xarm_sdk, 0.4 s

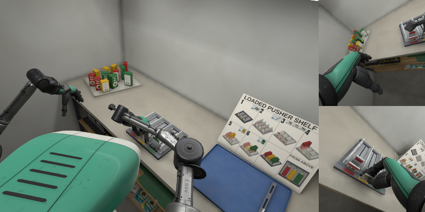R 569 75 83, 2 -6 -100, 89 -46 5, 1, tips 15 38 124, 24 53 125, 7 54 125, -10 42 56, -22 42 51. L 481 377 228, 0 0 -100, -100 0 0, 96, tips 15 12 123, 21 -106 124, 4 -106 125, -13 -107 122, -28 -104 102. Base. Camera -56 -194 772, 77 22 -60, 32 -95 6
right.set_servo_cartesian([569.4, 75.1, 82.6, 177.4, 2.7, 62.6])
right.set_gripper_position(5)
right.move_thumb(15.1, 37.8, 124.1)
right.move_index(23.6, 53.3, 125.3)
right.move_middle(6.5, 53.6, 125.0)
right.move_ring(-9.9, 42.5, 56.2)
right.move_little(-22.0, 42.1, 50.7)
left.set_servo_cartesian([480.8, 377.5, 227.6, 180.0, 0.0, -90.0])
left.set_gripper_position(850)
left.move_thumb(15.1, 12.0, 123.1)
left.move_index(21.1, -105.7, 124.2)
left.move_middle(4.0, -106.2, 125.3)
left.move_ring(-12.5, -106.9, 121.5)
left.move_little(-28.1, -104.4, 102.2)
base.move(0.0, 0.0, 0.0)

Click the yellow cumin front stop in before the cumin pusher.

right.set_servo_cartesian([562.1, 80.7, 85.0, 177.5, 6.2, 62.6])
right.set_gripper_position(0)
right.move_thumb(16.5, 48.7, 120.7)
right.move_index(22.8, 47.2, 122.7)
right.move_middle(5.6, 48.5, 122.5)
right.move_ring(-10.0, 41.8, 56.4)
right.move_little(-21.4, 41.3, 51.3)
left.set_servo_cartesian([481.1, 377.2, 227.7, 180.0, 0.0, -90.0])
base.move(0.0, -0.1, 0.0)
